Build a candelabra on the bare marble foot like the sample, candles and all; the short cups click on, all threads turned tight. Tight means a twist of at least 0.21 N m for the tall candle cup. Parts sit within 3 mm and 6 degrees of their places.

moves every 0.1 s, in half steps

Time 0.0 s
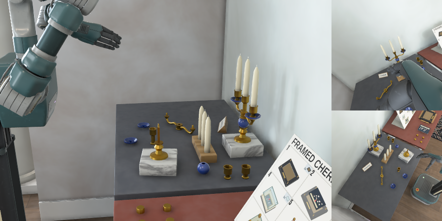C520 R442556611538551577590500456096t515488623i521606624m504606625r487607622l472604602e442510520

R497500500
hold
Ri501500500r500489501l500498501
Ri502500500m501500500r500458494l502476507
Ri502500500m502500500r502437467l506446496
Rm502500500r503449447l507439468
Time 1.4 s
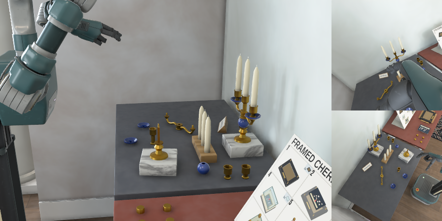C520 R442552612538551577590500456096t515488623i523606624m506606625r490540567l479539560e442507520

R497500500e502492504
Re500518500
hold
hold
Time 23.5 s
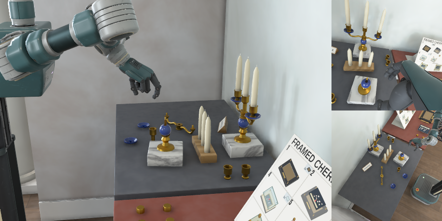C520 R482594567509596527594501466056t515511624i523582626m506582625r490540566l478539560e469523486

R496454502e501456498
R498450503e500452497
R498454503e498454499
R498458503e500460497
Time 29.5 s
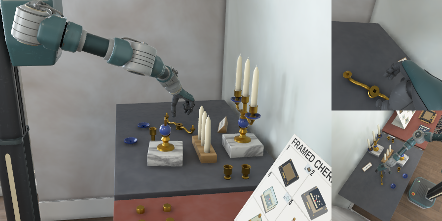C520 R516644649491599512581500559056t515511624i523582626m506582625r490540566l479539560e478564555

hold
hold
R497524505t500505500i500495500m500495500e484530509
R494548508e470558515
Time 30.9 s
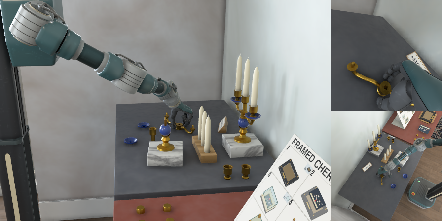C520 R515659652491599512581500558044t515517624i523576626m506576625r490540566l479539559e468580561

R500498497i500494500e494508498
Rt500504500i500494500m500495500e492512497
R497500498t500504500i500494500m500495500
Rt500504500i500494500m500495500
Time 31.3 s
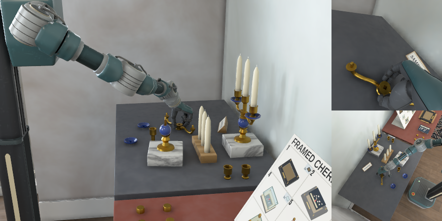C520 R516659651491599513582500558032t515522624i523568626m506570625r490540566l479539559e467581560

Rt500504500i500494500m500495500
Rt500499500i500494500m500495500
Ri500499500m500495500
Rt500501500i500497499m501500500
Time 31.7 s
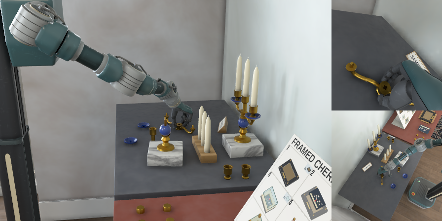C520 R516659651491599513582500558027t515522625i524564626m506564626r490540566l479539559e467581560

Rt500509498i500496498m500499499
Rt501515497i499494498m500498498r500500497l500500498
Rt501513497m500496498
Rt501511498i499494499r500500497l501500497
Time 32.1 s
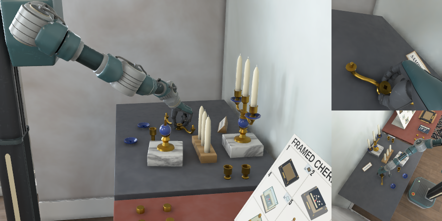C520 R515659651491599513582500558024t515525624i524564625m506564625r490540563l479539558e467581560

Rr500500497l501500497
hold
Rr500500497l500500498
Rr500500497l500500498
hold
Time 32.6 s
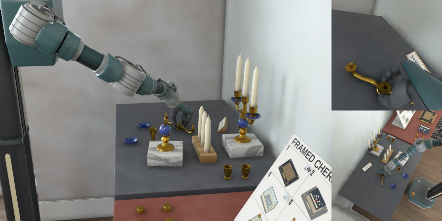C520 R515659651491599513582500558024t515524624i524564626m507564625r490540560l479539554e467581560

R498496499t502511498r500501497l500501498
R498482499
R497462498
R493440485500504500500i499493498m499496499r499501499l500501499
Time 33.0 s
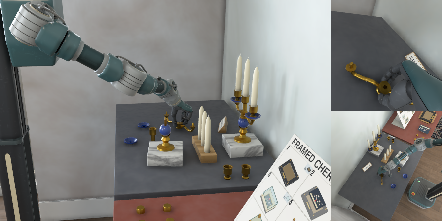C520 R515656651491599512582500558024t515525624i524564626m507564625r490541557l479540552e468580558

R491428467500508500500t502513497i498492497m499495498
R489422443500512500500t502514496i498491497r500501499l500501499
R481426426500516500500t502515496m500494498r500502499l500501499
R479430415500522500500
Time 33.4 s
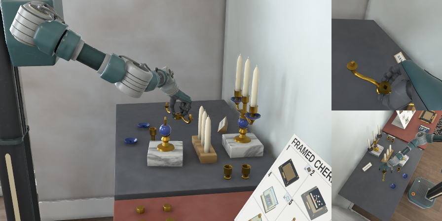C520 R513641641492599513586500551024t516525624i524564626m506564625r490542556l478541551e474577542

R477434411500524500500
R477436411499526502500m500495498e505484413
R477440411499526502500e501480418
R479440412499528502500e498480423
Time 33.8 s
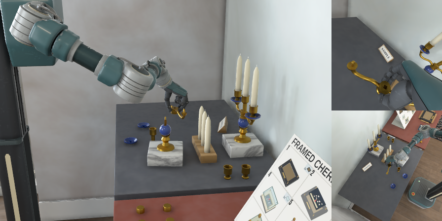C520 R510630624494599514593500537024t516525624i524564626m506564625r490543556l478542551e475575523

R477438411499528502500e493482427
R477438411499528502500e492478428
R479438412499526502500e489476432
R479438412499526502500e487474432
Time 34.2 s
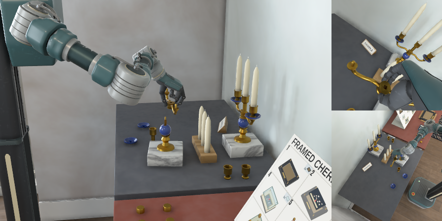C520 R505616603497599515599500516024t516525624i524564626m506564625r490543556l478542551e473571508

R477440411499524502500e483472430
R475446410499520502500e477472428
R479454412499518502500e473472427
R482474431499514502500
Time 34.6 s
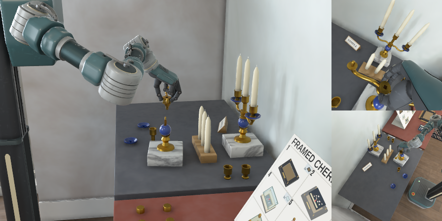C520 R501605584499599516600501501024t516525624i524564626m506564625r490543556l478542551e468565493

R486498454
R490516479499502502500
R496520492
R497514500
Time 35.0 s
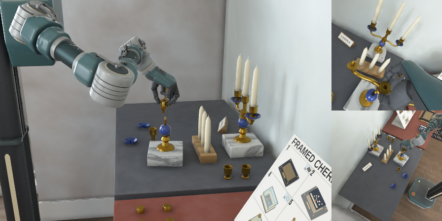C520 R499606578499599516600502498024t516525624i524564626m506564625r490543556l478542551e464565488

hold
hold
hold
R499510502498498499500t500515496
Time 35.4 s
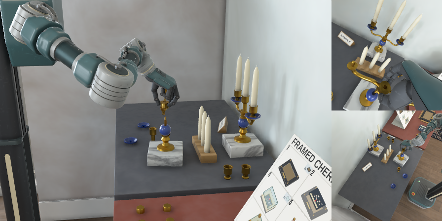C520 R499607578499599515600502498024t516525624i524564626m506564625r490543556l478542551e464566488

R502522504500496497500
R501530506500494497500
R499528504500494497500
R498524503
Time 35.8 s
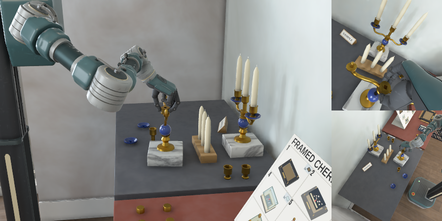C520 R500614578500599515600500501024t515525624i524564626m506564625r490543556l478542551e463568488

R497518500
R496514502
R497514500
R498514503t502514497
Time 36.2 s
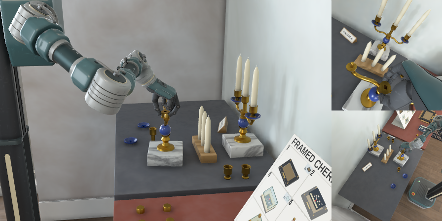C520 R500617578500599515600500501024t515525624i524564626m506564625r490543556l478542551e462570488

R497516500e500498500
R498516503
R499516502
R496518502
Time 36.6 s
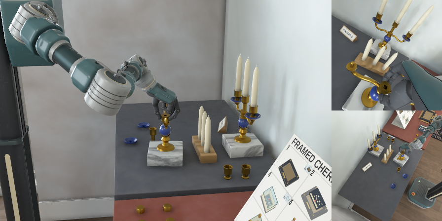C520 R500621578500599515600500501024t515525624i524564626m506564625r490543556l478542551e461570488

R496518502
R496518502
R497514500
hold
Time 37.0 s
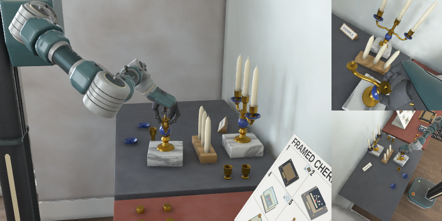C520 R500624578500599515600500501024t515525624i524564626m506564625r490543556l478542551e460572488

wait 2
R496500502t501507499i500495499m500497499
Rt499500500i500499500m500499500
Rt500499500i500501500m500501500
R496496502t500498500i499502500m500502500
R497482500t500498500i499502500m500502500
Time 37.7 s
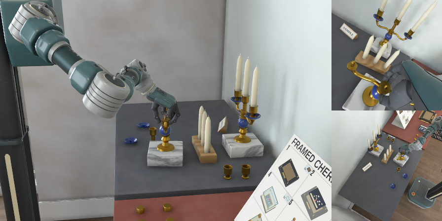C520 R500624578500599515600500501028t515523625i524567626m506566625r490543556l478542551e460572488

R499464494t500497500i500502500m500503500
R498452482503500500500t500493500i500510499m500509500r500498504l500499503
R497452466507502500500m500509500r500499504
R497470434516502501500t500496500m500507500r500498507l501498506
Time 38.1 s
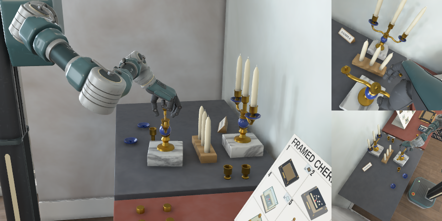C520 R500615573500598519600500501043t515517625i524576625m506575625r490542559l478541553e459568483

R495490409522504500500t500499500l500499504e417452398
R494508403523504499500r500500504l500500503
R495520421519504501500r500500502l500500502
R496526453512502501500r500500502
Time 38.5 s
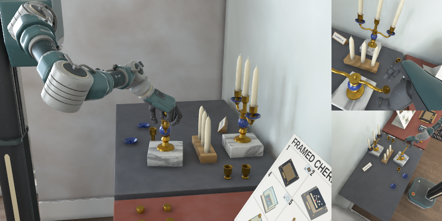C520 R499617555500595533600500498045t515517625i524577625m506577625r490541564l478540558e442560465

R501524481
R508516499r500500502l501500501
R519506501500500500500
R519498501
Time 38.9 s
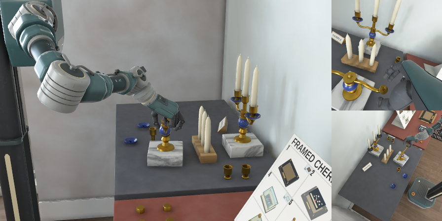C520 R502620554500594534600500498045t515517625i524577625m506577625r490541566l479540559e440559464

R512498501l500499501
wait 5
R498498503
hold
hold
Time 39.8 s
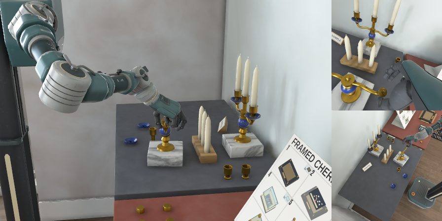C520 R503620554500594534600500498045t515517625i524577625m506577625r490541566l478539560e441560465

hold
R500500503
hold
hold
hold
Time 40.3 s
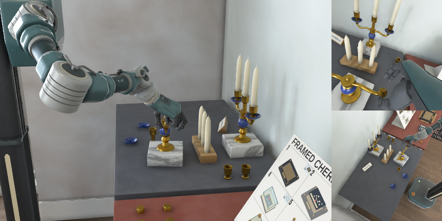C520 R503620554500594534600500498045t515516625i524577625m506577625r490541566l478539560e441560465

R496482495
R492462490
R490440490
R488428499503498500500
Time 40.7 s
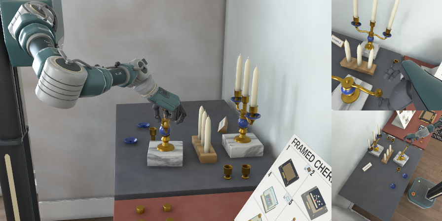C520 R502611552501594534600500498045t515517625i524577625m506577625r490541566l478539560e439556463

R486426527503496500500e510476500
R483436559503496500500e536492518
R483452591504494501500
R484468606504494501500
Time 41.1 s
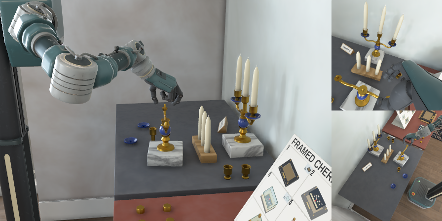C520 R499600565499593537600500502045t515517625i524577625m506577625r490541566l478539560e446555466

R487482613
R490492615498500499500e584538596
R493500617494504498500e587532612
R493506617488508499500
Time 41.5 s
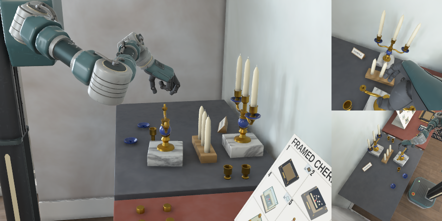C520 R498598586499593536600500502045t515517625i524577625m506577625r490541566l478539560e464563486

R492516616486514500500
R489526614481520499500
R484540603477522501500e542524656
R477552589476524503500e523522645
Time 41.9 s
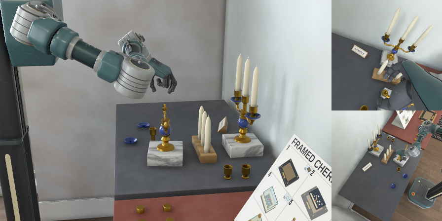C520 R496605610502598521599501487045t515517625i524577625m506577625r490541566l478539560e476569517

R470570557476524503500e502530616
R463586528476524503500e486538586
R464594502478522504500
R468590490482520505500
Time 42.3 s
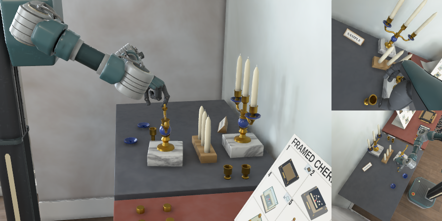C520 R490621615502600506596500472045t515517625i524577625m506577625r490541566l478539560e475576536

R478576487488512504500
R487554491493506503500
R495528494497502500500
hold
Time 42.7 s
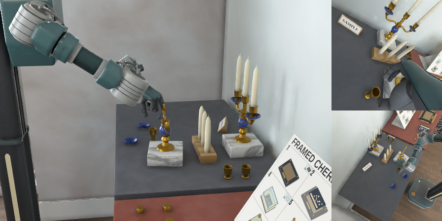C520 R487633613500600499594500467045t515517625i524577625m507577625r490541566l478539560e471582539

hold
hold
R500526497
R499552494e490514493
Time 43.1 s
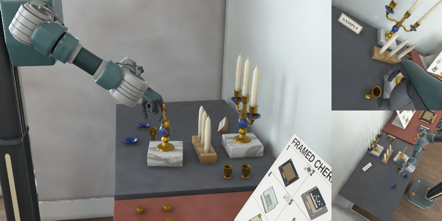C520 R487637612500600499594500466045t515517625i524577625m506577625r490541566l478539560e470583539

R496562492m499501500e489516492
R496554495
R497546498
R497536500m501500500
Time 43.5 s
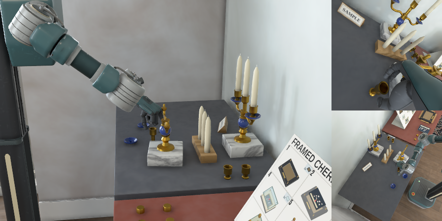C520 R487647611500600500594500466046t515517625i524577625m506577625r490541566l478539560e468586538

R497522500
hold
hold
R499498502
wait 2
R498500503t500505500i500496500m500495500
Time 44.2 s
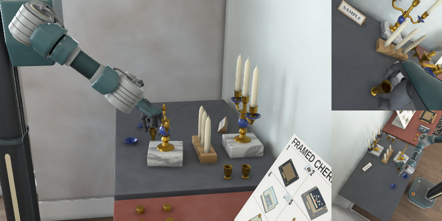C520 R487649611500600500594500466046t515517625i524577625m507577625r490541566l478539560e467588538

R499500504
Rt500505500i500495500m500495500
Rt500505500i500496500m500495500
Rt500504500i500496500m500495500
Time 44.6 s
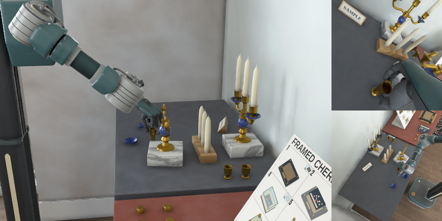C520 R487649612500600500594500466034t515522625i524572625m507571625r490541566l478539560e467588538

Rt500504500i500496500m500495500
Rt500505500i500496500m500495500
Rt500505500i500496500m500495500
Rt500500499i500496500m499500500
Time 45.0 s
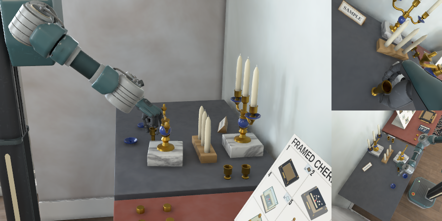C520 R487649612500600500594500466027t515525625i524568625m507567626r490541566l478539560e467588538

Rt500503499i501500500m500499499
Rt500509498i500498500m500496499r500500499l500501499
Rt501515497i499496499m500494498r500500497l501500497
Rt501517496i499493498m499492497l501501497
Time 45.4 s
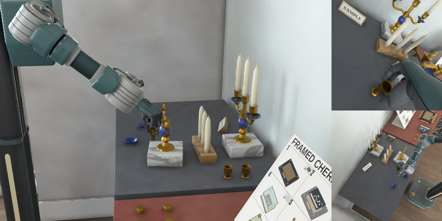C520 R487649612500600500594500466025t515526624i524567626m507566626r490541565l479539559e467588538

Ri499493498r500500497
Rm500492497r500500497l501500497
Rr500500497l500500498
R499496502t501511498i499495499m500494499r500500497l500500498
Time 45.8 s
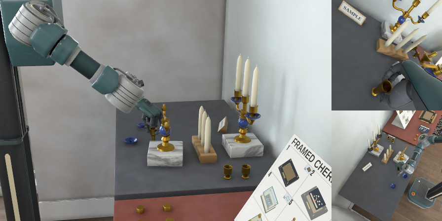C520 R487649612500600500594500466024t515527624i524567625m506566625r490541562l479539556e467588538

R499482502r500500497l500500498
R497464500500498500500m500494498l500501498
R488440496500490500500r500501497l500501498e520474485
R478424490500482500500e526466474
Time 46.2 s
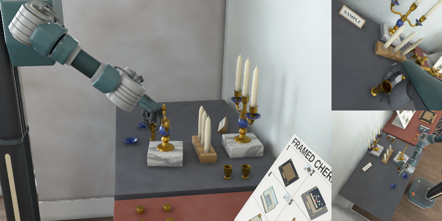C520 R486643612500600500595500469025t516527625i524567625m507566626r490541558l479540553e469585537

R470422484500472500500t500514496i499494498m499493497l500501498e526462462
R466428479500466500500t501515496i499493498r499501499e523462457
R467434477500462500500t501516496l500501499
R472440478500462500500m500493497
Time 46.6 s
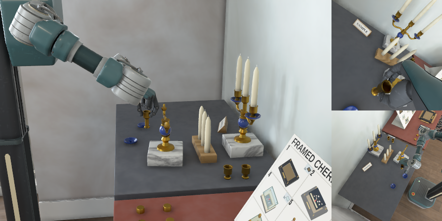C520 R480628607500600500600500491024t516527625i524567625m506565625r490542557l478541551e473577528

R476448476500462500500r500501499
R478452475500464500500
R482452473500464500500e510456444
R485454472500462500500e508450440
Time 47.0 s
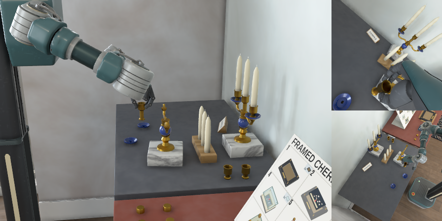C520 R476618602501600501599499514024t516527625i524567625m506565625r490543556l478542551e476570517

R490456469499462502500
R494458467499464502500
R498460464500464500500
R500462466500462500500
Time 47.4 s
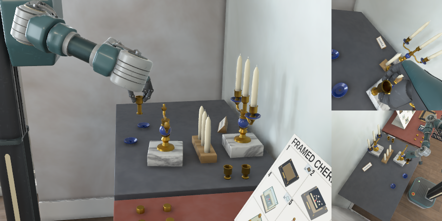C520 R475609594501600501590499543024t516527625i524567625m506565625r490543556l478542551e475560503

R505462465500462500500
R508464464500462500500e470440421
R512464462502462501500e460442421
R516466463502464501500
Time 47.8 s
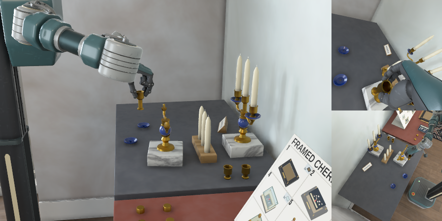C520 R476601586501600501575499566024t516527625i524567625m506565625r490543556l478542551e469548487

R524466463500464500500
R530468465499462502500t500515496
R538468470499462502500
R546470476502464501500
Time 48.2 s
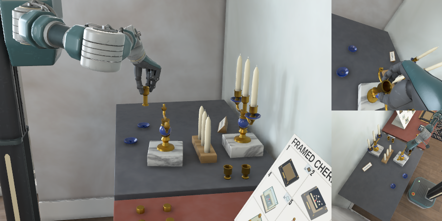C520 R483594579500600501555499584024t515527625i524567625m506565625r490543556l478542551e461539476

R556478483502464501500
R562488492500466500500
R559506502500470500500
R549520510500476500500
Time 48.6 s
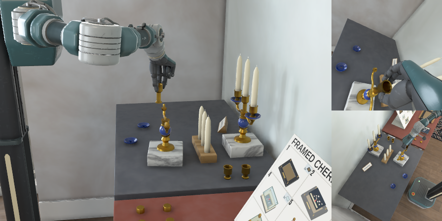C520 R494591576500600502536498593024t515527625i524567625m506565625r490543556l478542551e461536475

R529532508500484500500
R511532505501492498500
R500520503
hold
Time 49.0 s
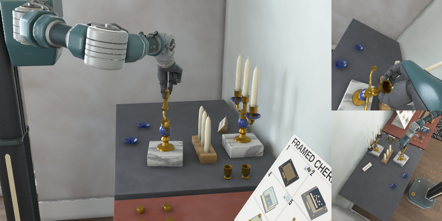C520 R500598578500600503527497596024t515527625i524567625m506565625r490543556l478542551e463540478

hold
R498510506498500499500e505496506
R499522509
R499528509
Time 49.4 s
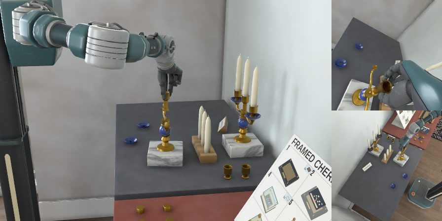C520 R500600578500600502527498596024t515527625i524567625m506565625r490543556l478542551e464539479

R497526508
R497522505
R496518502
R497516500
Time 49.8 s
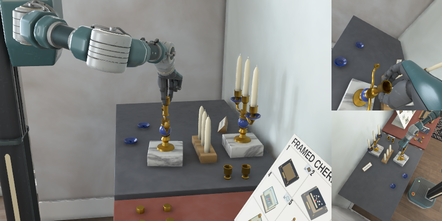C520 R500604579500600502527498596024t515527625i524567625m506565625r490543556l478542551e465542480

R496514502
R498512503497500500500
R498508503494500501500
R498504503
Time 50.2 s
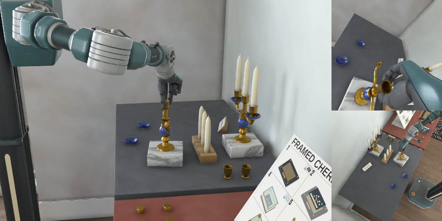C520 R500608579500600501527500596024t515526625i524566625m506565625r490543556l478542551e465543481

hold
hold
R498502503498530499500e495510497
R499502504498560499500
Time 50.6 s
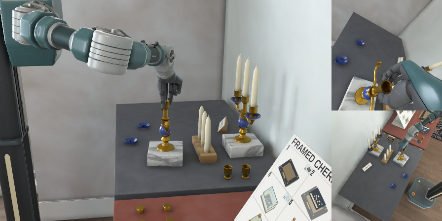C520 R500608579500600500534501594024t515526625i524566625m506565625r490543556l478542551e465543481

R499500504500578497500
R499500504500584497500
R501498506500590497500
R501498506501594496500
